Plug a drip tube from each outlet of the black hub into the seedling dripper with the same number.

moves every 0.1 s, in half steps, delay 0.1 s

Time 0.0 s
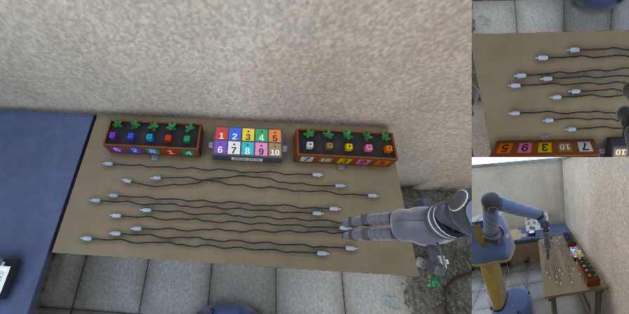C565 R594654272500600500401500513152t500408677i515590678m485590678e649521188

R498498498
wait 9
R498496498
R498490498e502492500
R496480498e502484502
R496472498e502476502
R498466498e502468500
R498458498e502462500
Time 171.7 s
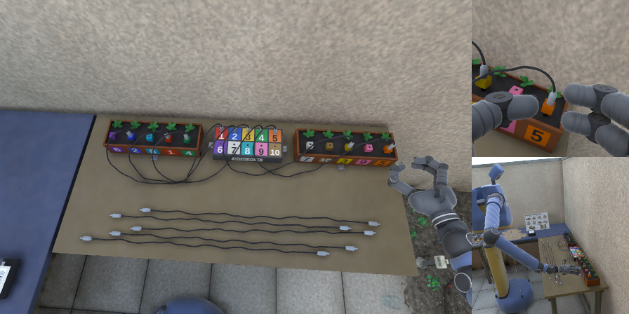C565 R638680331485528595595476522022t500477658i515522660m485522660e629584169

R489458446467456471500
R481468447468456468500
R475478454471460469500
R473486457472466471500
R472490462475470472500
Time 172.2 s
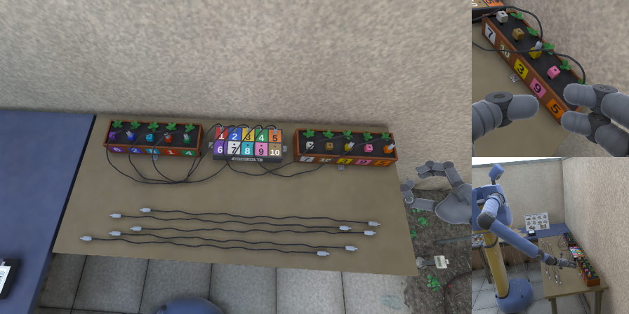C565 R634673317466558574570463561022t500477658i515522660m485522660e635553169

R470490467477472473500
R468494466477472473500
R468494466475474474500
R465498465475476474500
R461498465475476474500
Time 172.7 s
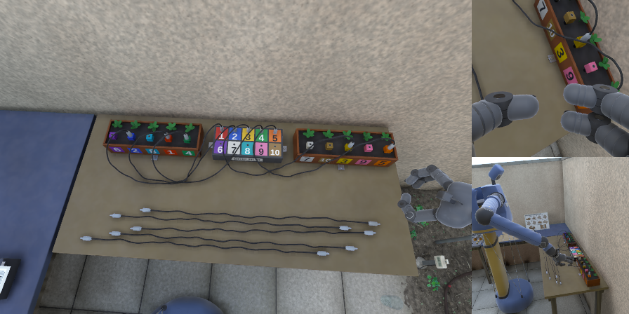C565 R626673307468580551543464583022t500477658i515522660m485522660e635545169

R457500462475474474500
R454506459473474473500
R450512456471476473500
R443526455470476472500
R440548454470476472500
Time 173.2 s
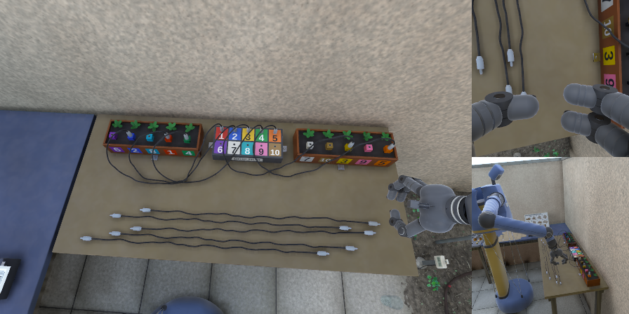C565 R615676295482595525516477596022t500477658i515522660m485522660e635552172

R441574460469478474500
R452600475473482479500
R462610488478486484500
R474596496486492489500
R482568499493496494500
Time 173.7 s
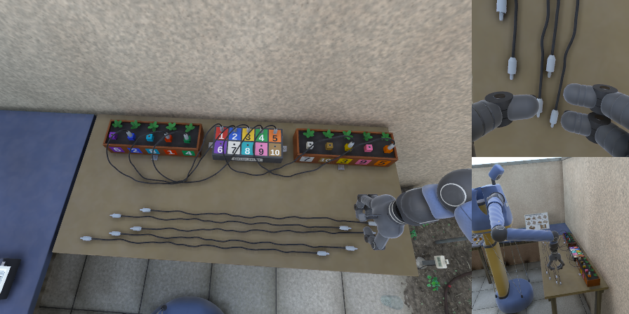C565 R603700288498600502497498600022t500477658i515522660m485522660e628582184

R490532498
hold
hold
R497498499
R493506499
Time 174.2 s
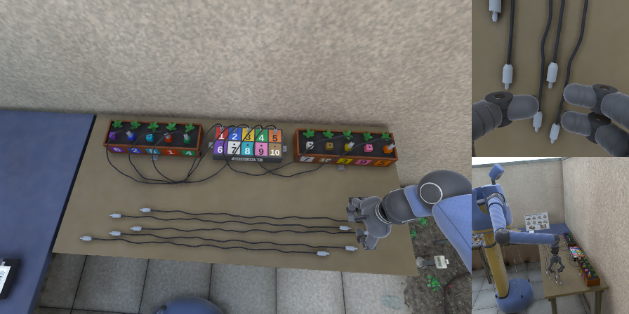C565 R602707288500600500496500600022t500477658i515522660m485522660e625589188

R480524500
R468540501
R463552501
R470552500
R480544500
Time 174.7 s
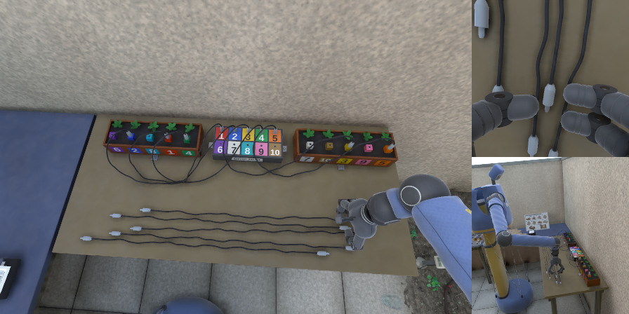C565 R595717288500600499496501600022t500477658i515522660m485522660e623596190

R493532499
R497522497
R497514499
R499504498
hold
